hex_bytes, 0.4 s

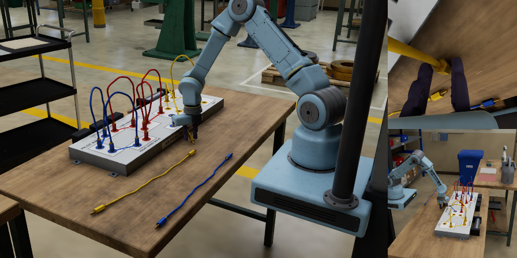R 4 662 1387, 4 99 -11, 91 1 42, 26. Base. Camera 685, 0 42 91, 100 -1 0

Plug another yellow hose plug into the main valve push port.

807804835800800800A28800800800
